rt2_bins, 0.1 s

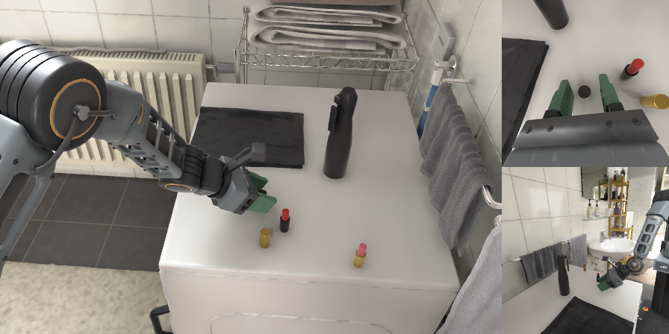R 585 -266 885, 45 -66 -60, -83 -55 -1, 44. Camera -19 -416 1551, 70 20 -69, 28 -96 0

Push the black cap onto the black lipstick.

0 127 128 128 128 128 128 244
